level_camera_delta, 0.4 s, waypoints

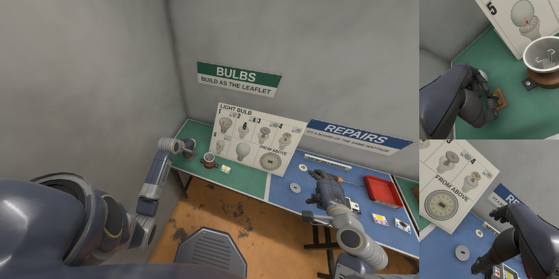R 403 555 203, 13 88 45, 25 -47 85, 96, tips 15 -12 123, 21 106 124, 4 106 125, -13 107 122, -28 104 102. L -112 667 437, 0 100 0, -36 0 -93, 7, tips 17 -31 107, 18 -62 108, 6 -43 74, -10 -40 66, -22 -39 59. Base. Camera 704, 0 78 63, 100 0 0

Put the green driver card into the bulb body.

R500500500 L500500500500500500494t500497500i501510500m500500500r500500500l501500499 B500500500
